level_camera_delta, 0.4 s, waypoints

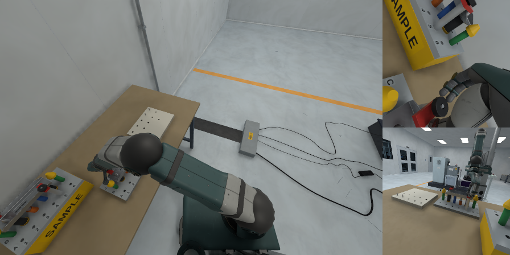R -475 753 270, 0 97 25, -100 0 2, 40, tips 15 19 124, 24 74 125, 6 74 125. Base. Head 0 54. Camera 898, 0 81 59, 100 0 0

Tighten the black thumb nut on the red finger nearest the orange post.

R500500499500500500501t500500500i500501500m500500500
